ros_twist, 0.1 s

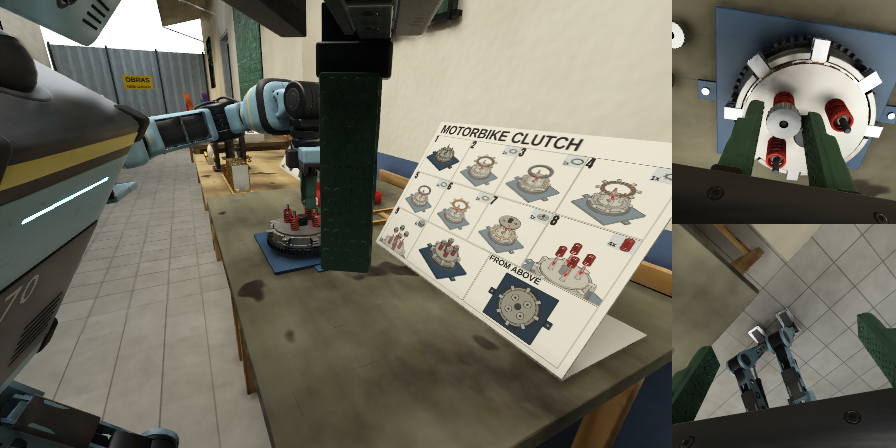R 398 -338 253, 0 0 -100, -35 -94 0, 110. L 477 273 98, -1 0 -100, 13 -99 0, 32. Base. Camera 389 -398 307, 21 91 -36, 98 -22 1

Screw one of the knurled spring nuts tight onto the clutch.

right_twist: {linear: {x: 0.000, y: 0.000, z: 0.000}, angular: {x: 0.00, y: 0.00, z: 0.00}}
right_gripper: {position: 0.110}
left_twist: {linear: {x: 0.000, y: 0.000, z: 0.000}, angular: {x: 0.00, y: 0.00, z: 0.00}}
left_gripper: {position: 0.032}
cmd_vel: {linear: {x: 0.000, y: 0.000}, angular: {z: 0.00}}
